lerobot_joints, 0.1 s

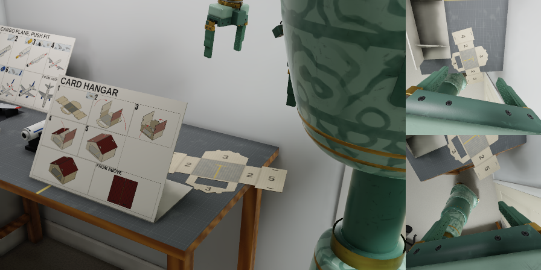R joints 38 -3 -66 84 79 -127 58, 337 66 1126, 0 1 -100, 83 -56 -1, 110. L joints 95 24 -133 71 120 -63 -75, 538 241 1179, 8 8 -99, 71 -70 0, 110. Torso joints 656. Base. Camera -641 322 1460, 91 -3 -41, -1 -100 3
{"right_j1.pos": 37.6, "right_j2.pos": -3.2, "right_j3.pos": -65.9, "right_j4.pos": 84.2, "right_j5.pos": 78.7, "right_j6.pos": -126.9, "right_j7.pos": 58.0, "right_grip.pos": 100, "left_j1.pos": 95.4, "left_j2.pos": 24.2, "left_j3.pos": -132.6, "left_j4.pos": 70.8, "left_j5.pos": 119.9, "left_j6.pos": -63.2, "left_j7.pos": -74.8, "left_grip.pos": 100, "t1.pos": 656.0, "forward.pos": 0.0, "left.pos": 0.0, "turn_left.pos": 0.0}

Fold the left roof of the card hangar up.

{"right_j1.pos": 37.6, "right_j2.pos": -3.3, "right_j3.pos": -65.9, "right_j4.pos": 84.0, "right_j5.pos": 78.6, "right_j6.pos": -126.8, "right_j7.pos": 57.9, "right_grip.pos": 100, "left_j1.pos": 95.3, "left_j2.pos": 24.2, "left_j3.pos": -132.5, "left_j4.pos": 70.7, "left_j5.pos": 120.0, "left_j6.pos": -63.2, "left_j7.pos": -74.9, "left_grip.pos": 100, "t1.pos": 656.0, "forward.pos": 24.3, "left.pos": -8.5, "turn_left.pos": 2.2}
